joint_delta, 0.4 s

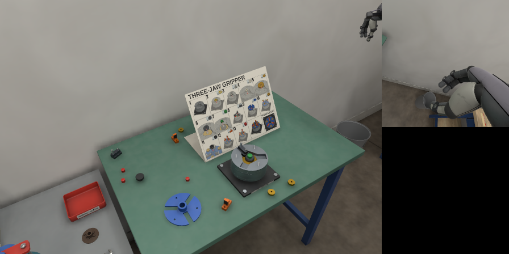R joints 145 43 44 48 -81 -82 30, 555 -436 1243, -2 -3 -100, 79 -61 0, 28, tips 13 19 105, 20 60 105, 5 59 105, -8 34 55. Torso joints 753. Base. Camera 73 782 1721, 64 -42 -64, -59 -81 -5

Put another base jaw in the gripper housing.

R499500500499500500499501t500499500i500500500m500501500r500500499 B492415593
